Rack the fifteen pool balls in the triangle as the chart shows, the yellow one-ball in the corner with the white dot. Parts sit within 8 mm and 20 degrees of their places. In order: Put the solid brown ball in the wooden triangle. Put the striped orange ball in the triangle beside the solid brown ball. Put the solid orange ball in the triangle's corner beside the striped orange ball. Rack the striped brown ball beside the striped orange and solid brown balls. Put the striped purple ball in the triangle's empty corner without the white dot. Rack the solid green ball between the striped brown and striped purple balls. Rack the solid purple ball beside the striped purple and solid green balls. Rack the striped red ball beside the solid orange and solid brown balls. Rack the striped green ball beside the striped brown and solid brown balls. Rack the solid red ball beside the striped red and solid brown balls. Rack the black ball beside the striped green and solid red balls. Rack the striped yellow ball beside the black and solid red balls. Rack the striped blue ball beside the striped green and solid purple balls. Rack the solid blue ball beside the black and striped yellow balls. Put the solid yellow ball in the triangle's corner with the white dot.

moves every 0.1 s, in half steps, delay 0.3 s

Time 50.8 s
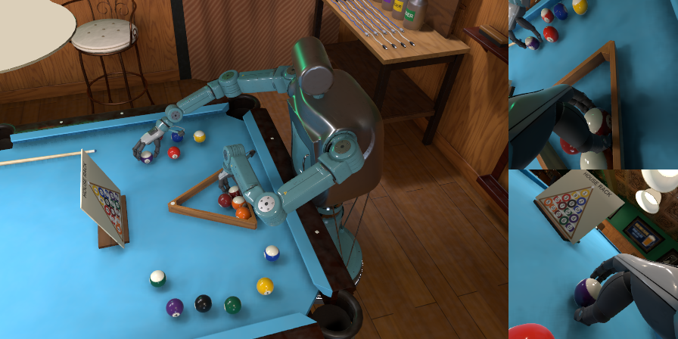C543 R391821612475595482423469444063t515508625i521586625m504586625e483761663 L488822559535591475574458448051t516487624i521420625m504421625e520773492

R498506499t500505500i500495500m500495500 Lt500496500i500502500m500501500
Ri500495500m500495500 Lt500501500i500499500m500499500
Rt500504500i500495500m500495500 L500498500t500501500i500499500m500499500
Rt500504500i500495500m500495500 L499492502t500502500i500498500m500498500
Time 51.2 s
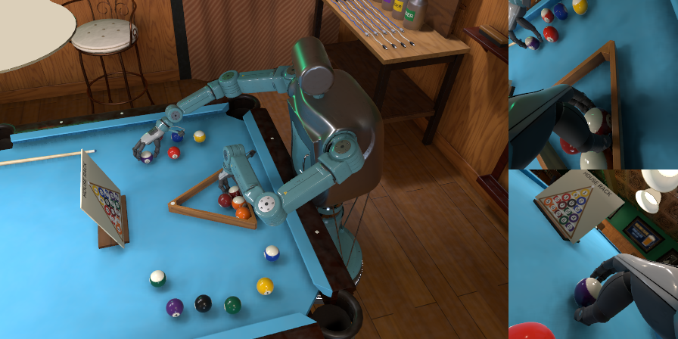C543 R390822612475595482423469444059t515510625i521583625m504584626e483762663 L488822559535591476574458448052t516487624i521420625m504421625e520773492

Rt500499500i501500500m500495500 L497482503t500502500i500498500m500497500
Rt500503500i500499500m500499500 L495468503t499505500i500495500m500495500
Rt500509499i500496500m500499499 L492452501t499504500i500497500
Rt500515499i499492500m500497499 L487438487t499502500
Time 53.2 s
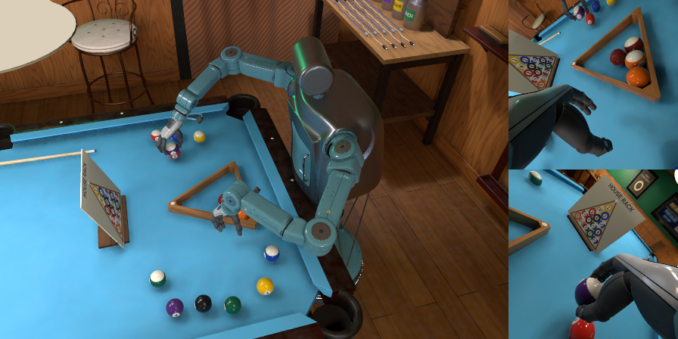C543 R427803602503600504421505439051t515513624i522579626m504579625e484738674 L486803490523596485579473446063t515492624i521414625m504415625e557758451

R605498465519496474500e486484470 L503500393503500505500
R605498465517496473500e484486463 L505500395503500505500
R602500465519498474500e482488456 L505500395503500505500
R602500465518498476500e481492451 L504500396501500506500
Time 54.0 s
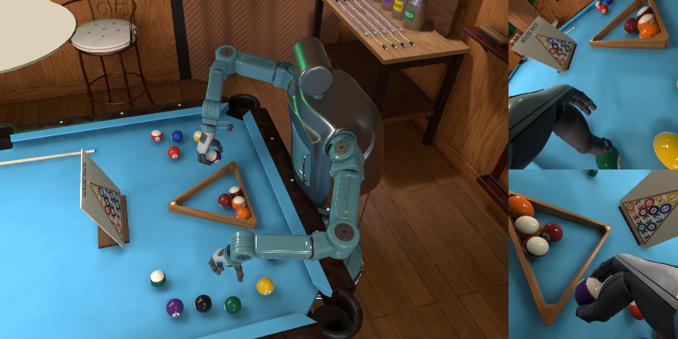C543 R471802588535589530432546443051t515513624i522579626m504579625e478732660 L487803445515598490581482445063t515492624i521414625m504415625e567754447

R517520496 L502520486
R501512498 L501512496
R500504500
hold
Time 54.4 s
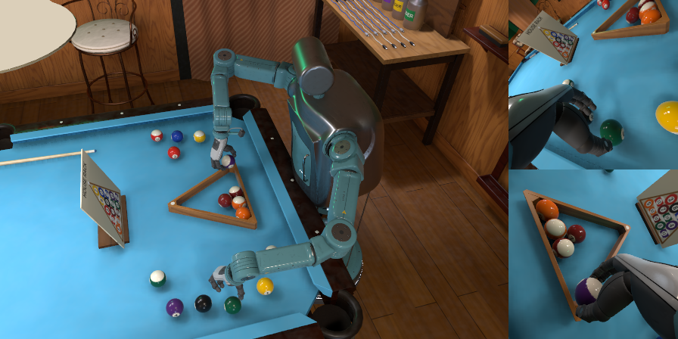C543 R481806586539587532434550444051t516513625i522579626m504579625e477733655 L488807437515598490581482445063t515492624i521414625m504415625e566755448

hold
R498512499 L500512500
R500526497502500501500 L501524498
R500542497 L502540494
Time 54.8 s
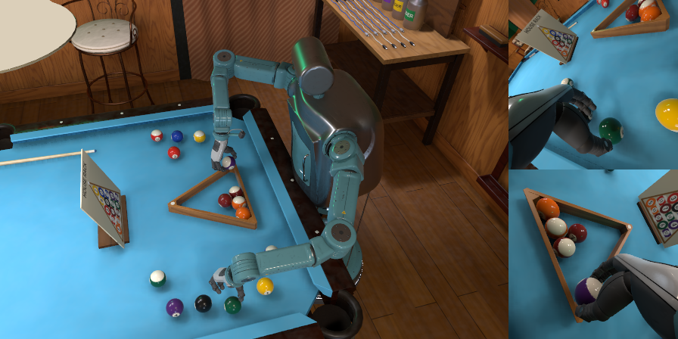C543 R481807586539587532434550444051t516513625i522579626m504579625e476734655 L488807436515598490581482445063t515492624i521414625m504415625e566755448

R500552497 L504550493
R498552499 L505548494502500501500
R498542499499500502500 L505538497
R500528500 L504526498
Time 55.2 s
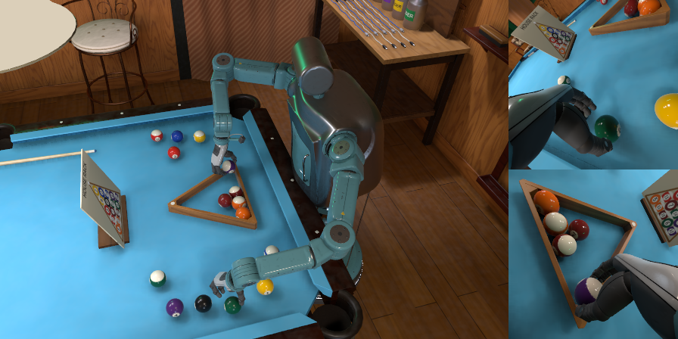C543 R481815585538586532434550444051t516513625i522579626m504579625e476738654 L489815435515598490581482445063t515492624i521414625m504415625e565758449

R502516501 L503516500
R500506500 L501508498
Rt500514498m500495499
hold
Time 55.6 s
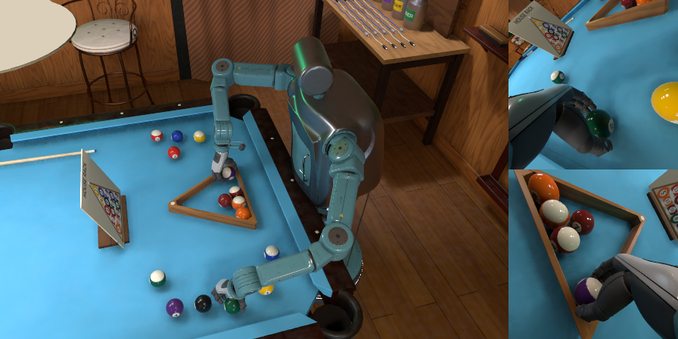C543 R481822585538587532434550444051t516513625i522579626m504579625e476742653 L489821435514599490581483445063t515492624i521414625m504415625e566760449

hold
R500500500t500507499i500495499m500497499 Lt500494500i500505500m500505500
Rt501500500i500499500m501500500 L500502500
Rt500499500i500501500m500501500 Li500505500m500505500
R500498500t500499500i500502500m500502500 Lt500496500i500505500m500505500
R498490499t500498500i500502500m500502500 Lt500501500i499500500m500505500
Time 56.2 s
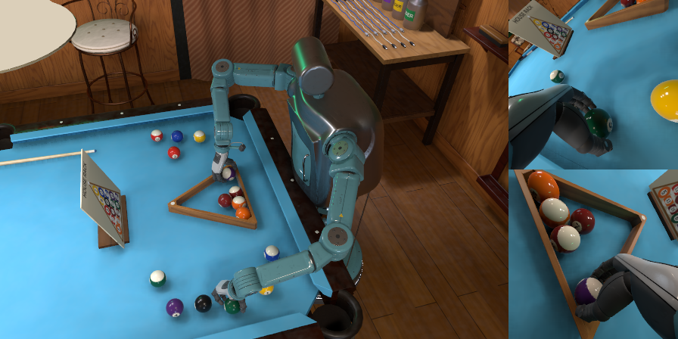C543 R481822585538587532434550444052t516512624i522579625m504579625e476743653 L489822435514599490582483445059t515490624i521417625m504417625e565760449

R495482496t500497500i500503500m500503500e498484496 Lt500498500i500501500m500501500
R491466495t500496500i500505500m500505500 Lt500492499i500504499m500501499
R485450496t499498500 Lt500485498i500508499m500502499
R471436504499504504500
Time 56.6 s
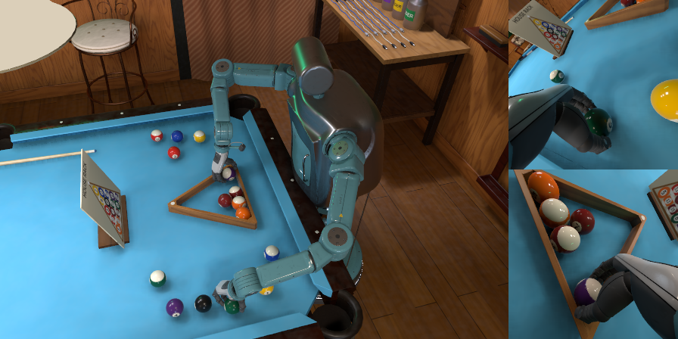C543 R480821585538587532434550444056t516510625i522582626m504581626e476741653 L489822435514599490582483445054t515489624i521419625m504421626e565760450

R453432518498506506500 L500498500t501486498i500509499m500505499
R434448539495510509500i499500500 L500492500t501487499m501506499
R421470557493512512500e521484562 L499480502i499510499
R417488568493512515500e526492566 L499462502
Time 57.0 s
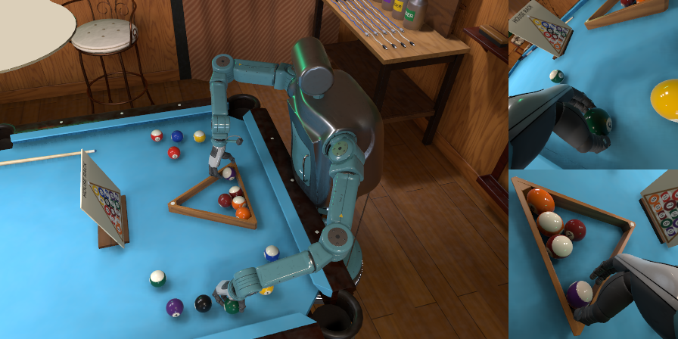C543 R475809585537588531432548445063t516508625i522586626m504586626e477735656 L490822435514599490582483445052t515486624i521420625m504420625e565760449

R417496571493512515500e527500562 L501448506
R416500573493514515500 L499436523498500499500
R417500574493514515500 L497432544498500496500
R417500574492514516500 L496446570497498495500e512476492
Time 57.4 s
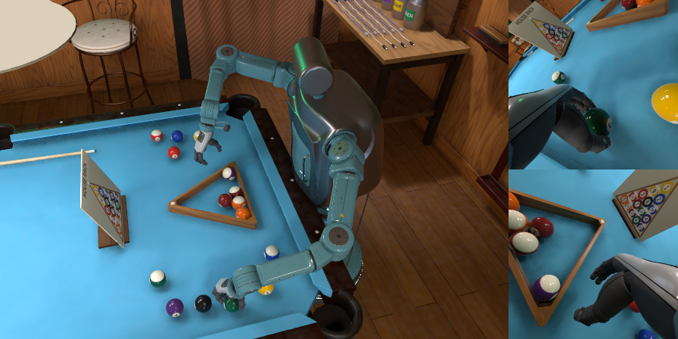C543 R459804597531592523423539449063t515508625i521586626m504586626e482733669 L489817435514599490582483445051t515487624i521420625m504421625e567758449

R418500573492514516500 L495466593497496495500e509484495
R417498571493514515500 L495484605498496493500e498494499
R417498571493512515500 L495494608498496493500
R417500571493512515500 L495500608496496492500
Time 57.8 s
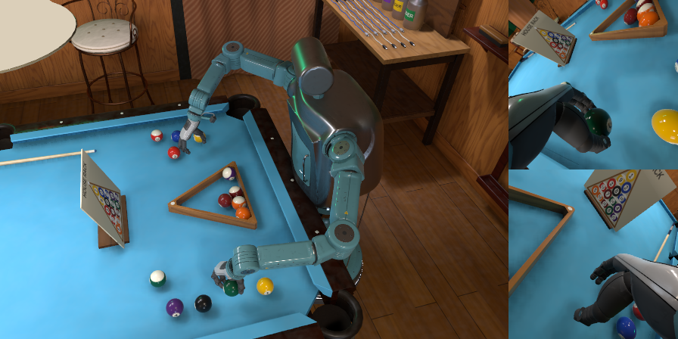C543 R441804612523596515415527455063t515508625i521586626m504586626e487735679 L489805446517598488582480446051t515487624i521421625m504421625e569753447

R417500571493514518500e508508512 L494500610496496492500
R417500571493514518500e503506505 L494498610496496492500
R417500571493514515500e498510499 L494498607498496493500
R418500570493512515500e494512492 L494498607498496493500
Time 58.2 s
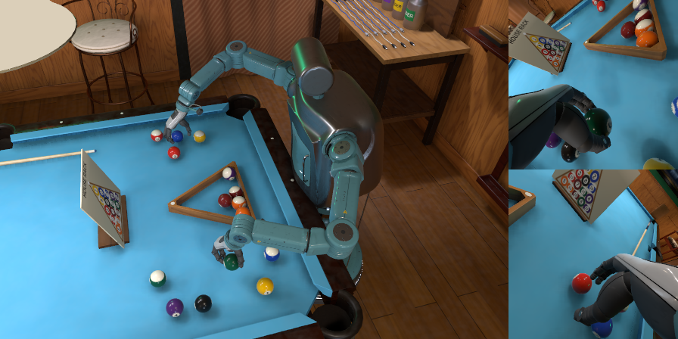C543 R423804627514599508409515462063t515508625i521586626m504586626e490737683 L488803469522596486582474449051t515487624i521421625m504421625e565755448

R422506568494510513500 L495498608496496492500
R434514557497508510500 L494498610496496492500t502486498i500509499m500505499
R450522541 L494498610496496492500
R471524522 L494498607496496492500
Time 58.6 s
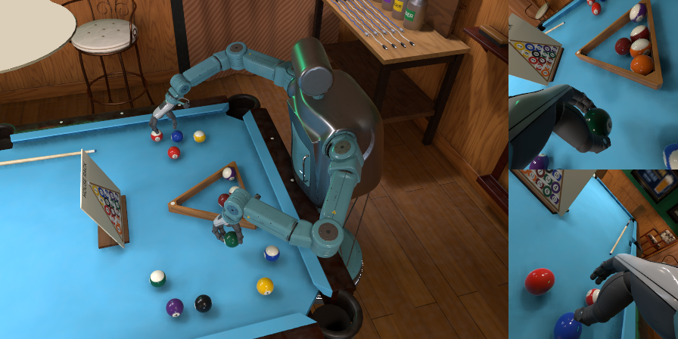C543 R405804642503600502404504471063t515508625i521586626m504586626e489740681 L487803492528595484582468452051t515487624i521420625m504421625e553758453

R488522508 L494498607497496495500
R499514502 L495498608497496495500
R500504500 L495498608496496492500e427502569
L495498608496496492500e430498577
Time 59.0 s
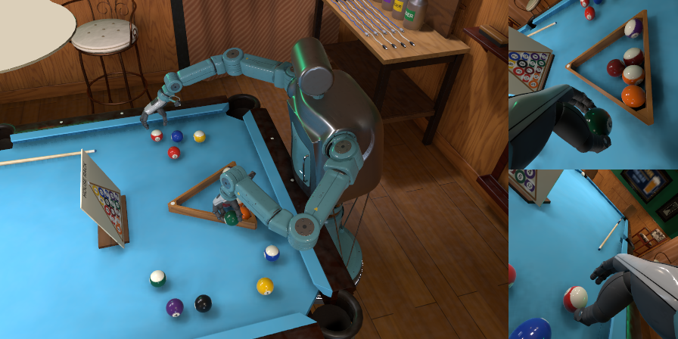C543 R396808650501600501404501473063t515508625i521586626m504586626e486744677 L487803515534592482581461456051t516487624i521420625m504421625e537762463

L495500608495496493500e435500584
L495498608497496495500e441500589
L495500608498496493500e446498593
L495500605497498495500
